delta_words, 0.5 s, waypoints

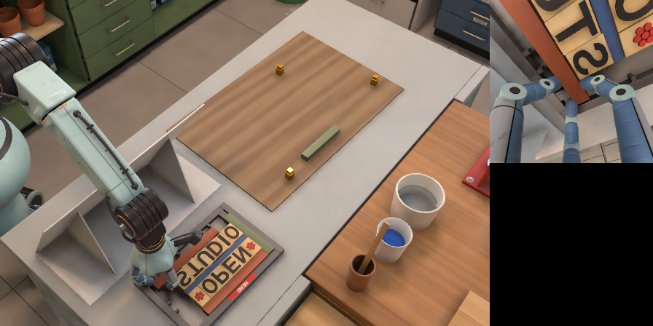R -174 1091 537, 3 100 -1, -21 0 -98, 29, tips 0 -23 146, 18 10 148, -20 12 147. Base. Camera 1116, 1 79 62, 100 -1 0

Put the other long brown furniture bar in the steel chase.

R right 0 tipaway 0 open 13t500500501i508505500m492505501 B500500500
